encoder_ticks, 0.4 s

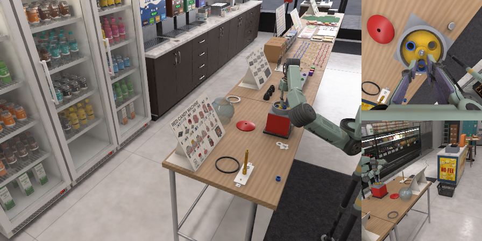R joints -43 120 61 102 52 108 -13, 591 -129 214, 0 0 -100, -87 -49 0, 22. Torso joints 566. Base. Camera 409 1404 998, 44 -73 -53, -87 -50 -3
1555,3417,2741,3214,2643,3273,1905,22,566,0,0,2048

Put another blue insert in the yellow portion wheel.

1552,3409,2747,3230,2650,3262,1901,11,566,0,0,2048
